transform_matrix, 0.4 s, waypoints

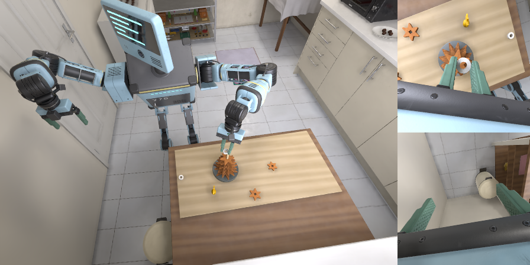R 392 -407 1152, 0 0 -100, 0 100 0, 110. L 559 246 1003, 30 -21 -93, -57 -82 1, 24. Base. Camera 973 90 1769, -57 5 -82, 16 99 -5
right matrix: -1.000 0.000 0.001 0.392 0.000 1.000 0.001 -0.407 -0.001 0.001 -1.000 1.152; gripper: 0.110
left matrix: 0.767 -0.565 0.304 0.559 -0.523 -0.825 -0.214 0.246 0.372 0.005 -0.928 1.003; gripper: 0.024
base: 0.000 0.000 0.000

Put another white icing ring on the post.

right matrix: -1.000 0.000 0.001 0.392 0.000 1.000 0.000 -0.407 -0.001 0.000 -1.000 1.152
left matrix: 0.750 -0.594 0.290 0.559 -0.552 -0.805 -0.219 0.259 0.364 0.004 -0.931 0.993; gripper: 0.023
